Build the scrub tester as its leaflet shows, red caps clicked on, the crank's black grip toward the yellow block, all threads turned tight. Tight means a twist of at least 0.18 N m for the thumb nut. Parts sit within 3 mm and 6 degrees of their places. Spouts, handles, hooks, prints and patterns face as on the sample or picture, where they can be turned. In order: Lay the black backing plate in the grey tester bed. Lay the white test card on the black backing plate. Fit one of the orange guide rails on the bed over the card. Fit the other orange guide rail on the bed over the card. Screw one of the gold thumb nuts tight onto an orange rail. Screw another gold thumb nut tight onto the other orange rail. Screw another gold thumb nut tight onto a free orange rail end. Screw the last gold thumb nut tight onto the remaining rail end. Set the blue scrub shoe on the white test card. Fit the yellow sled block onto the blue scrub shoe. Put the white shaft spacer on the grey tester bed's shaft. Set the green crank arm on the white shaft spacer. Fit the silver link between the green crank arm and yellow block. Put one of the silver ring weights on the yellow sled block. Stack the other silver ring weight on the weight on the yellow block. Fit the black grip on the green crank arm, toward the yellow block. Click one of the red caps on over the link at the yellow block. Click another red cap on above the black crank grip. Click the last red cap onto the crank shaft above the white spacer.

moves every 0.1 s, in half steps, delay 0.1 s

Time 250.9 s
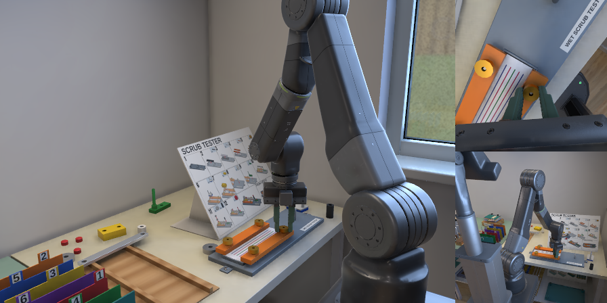C514 R538616501500600500599500487025e545476459

R501500499500610500500
R501500499500610500500
R501500499500610500500
R501500499500610500500
R501500499500610500500
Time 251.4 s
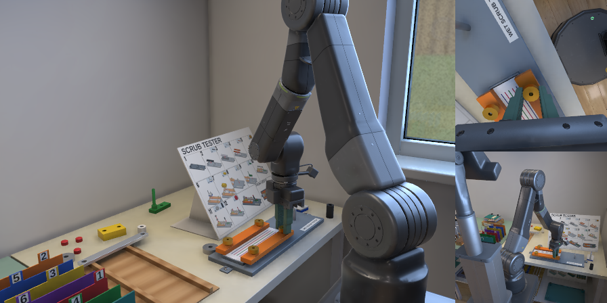C514 R538616502500600500539500408025e545476459

R500500497500610500500
R500500497500610500500
R500500497500608500500
R501500496500608500500
R501500496500610500500
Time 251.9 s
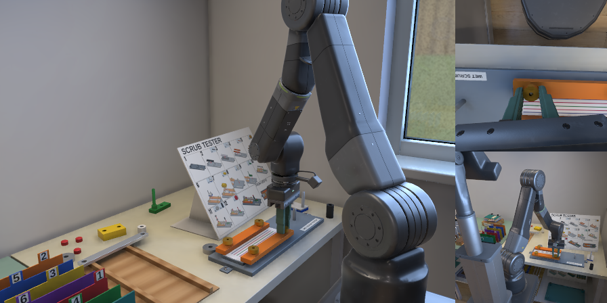C514 R538616502500600500441500419025e545476459

R501500496500610500500
R501500496500610500500
R501500496500610500500
R501500496499610501500
R499500496499610501500
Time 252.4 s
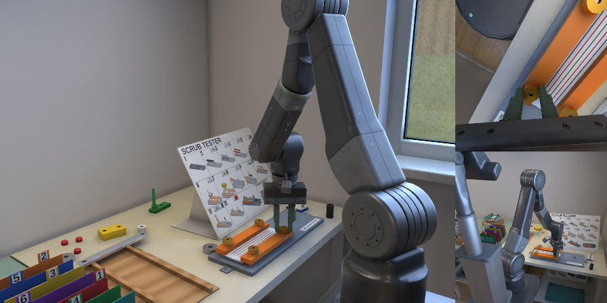C514 R538616502500600500401500510025e545476459

R499500496500610500500
R499500496500610500500
R499500496500610500500
R499500496500610500500
R499500496499610501500
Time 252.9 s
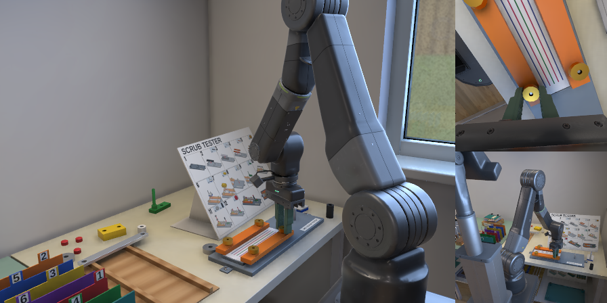C514 R538616502500600500458500591025e545476459

R499500496501610501500
R497500497501604501500
R499500499500568500500
R500500497499528501504
hold
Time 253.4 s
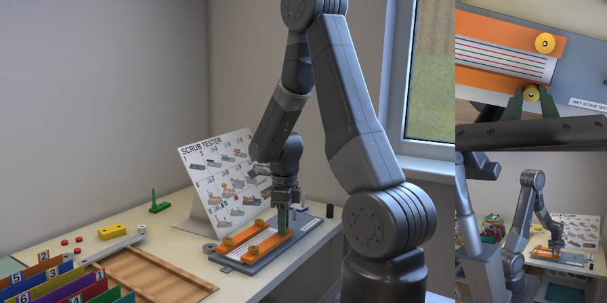C514 R538616502500600500534500594026e545476459

R501500496500506500500
hold
hold
hold
hold
R501500496500548500500
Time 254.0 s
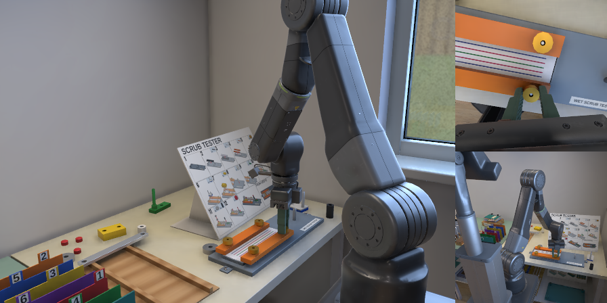C514 R538616502500600500536500593026e545476459

R501500496500586500500
R500498497500564500500
R500498497500524500500
R500498497500504500504
hold
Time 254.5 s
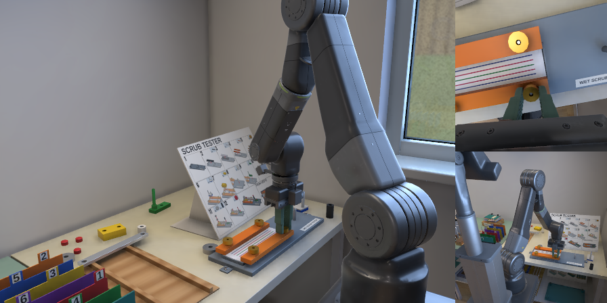C514 R538617502500600500570500571024e545476459

hold
hold
hold
hold
hold
R500498497500502500510
R500498497500502500509
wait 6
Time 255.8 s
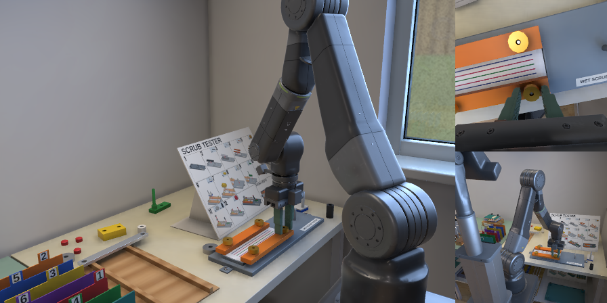C514 R538616501500600500571500571033e545476458

R500480500500496500500
R501464504500492500500
R508464514500482500500
R513474527500470500489
R514482537500464500500
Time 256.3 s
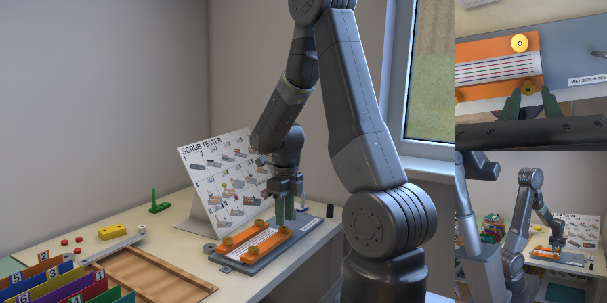C514 R539610504500600500563500578033e548474455

R517486540500462500500
R518490541500462500500
R518492541500462500500
R517492542500462500500
R518492541500462500500
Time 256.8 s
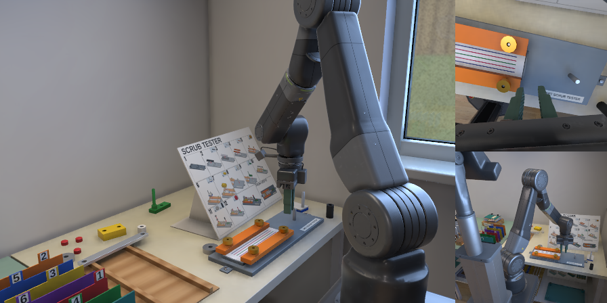C514 R544607515500600500531500595022e551475459

R518494541500462500500
R518494541503462500500
R517494542503462500500
R517496542500462500500
R518496541500462500500
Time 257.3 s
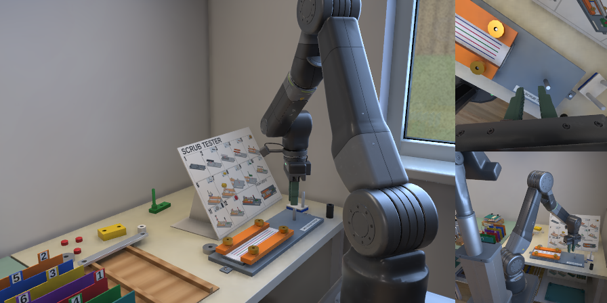C514 R548606527500600500495500600022e553477465

R518496541500462500500
R517496540500462500500
R518496541501462499500
R518496541501462499500
R518496541500462500500
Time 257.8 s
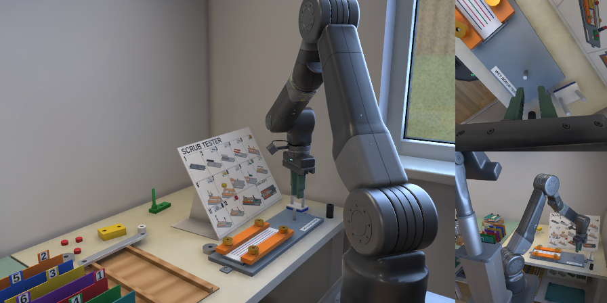C514 R553605539500600500460500592022e555481472

R517496542501462501500
R518498541501462501500
R518498541501462499500
R517500540501462499500
R517500540500462500500
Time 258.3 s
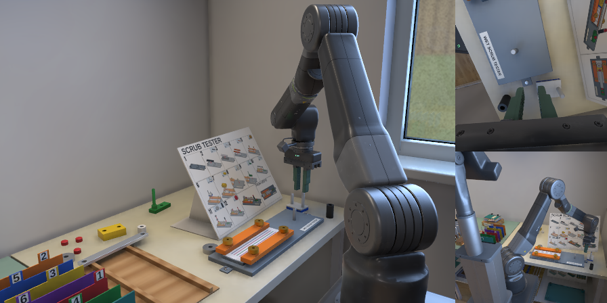C514 R558605551500600500430500571022e557486480

R517502537500466500500
R513506530500472500500
R507508518500478500500
R503504508
hold
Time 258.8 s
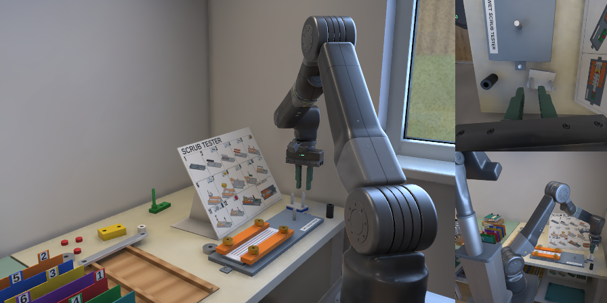C514 R561606560500600499413500550022e558491486

hold
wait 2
R501518499
R500538500500498500500
R500540500
R500530497
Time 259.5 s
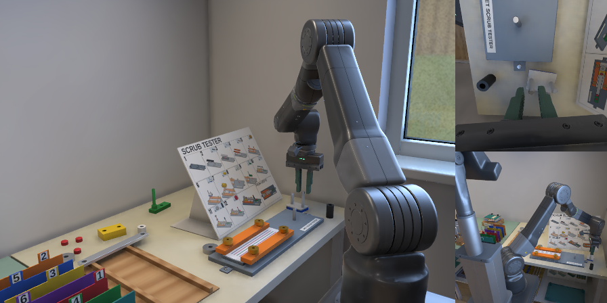C514 R562611560500600499413500550022e558494489

R501516496503500500500
hold
hold
R499498499500500500478
hold
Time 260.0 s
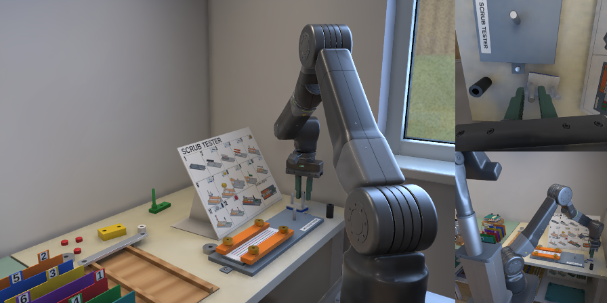C514 R562615560500600500413500549022e558495490

hold
hold
hold
hold
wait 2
R500480497500504500500
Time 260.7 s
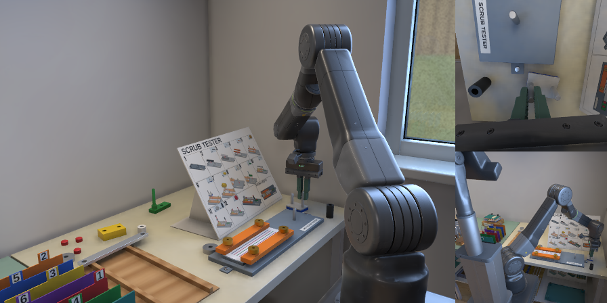C514 R561615560500600500413500549009e558496490

R500460494500510500500
R494442486500518500500
R484432473500526500500
R472432455500532500500
R462442439500534500500
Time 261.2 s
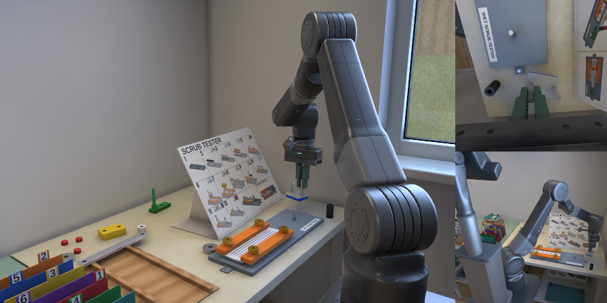C514 R559602556500600500422500563009e558489484

R455458429500536500500
R452470424500536500500
R449482421500536500500
R449488418500536500500
R449492418499536501500
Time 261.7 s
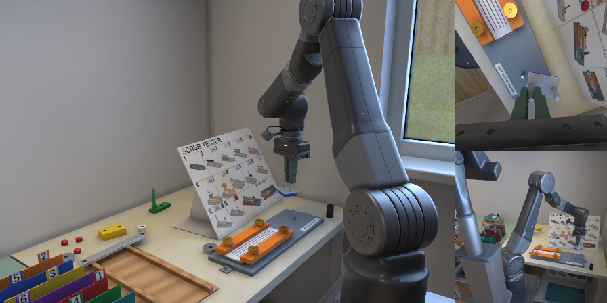C514 R546594536501600500448500585009e554478466

R449496418499536501500
R448498419500536500500
R448498419500536500500
R449498418500536500500
R449500418500536500500
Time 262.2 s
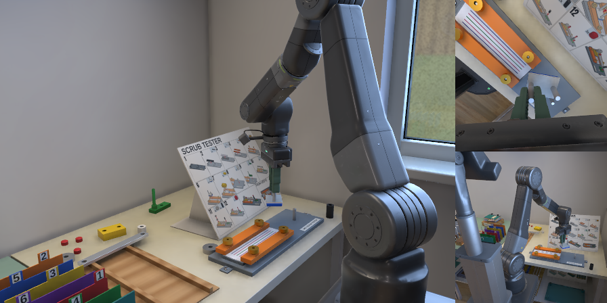C514 R532593515501600500480500598009e551472452

R449502418500536500500
R449506421499536501500
R449512421500536503500
R451518422500536500500
R456526428500534500500
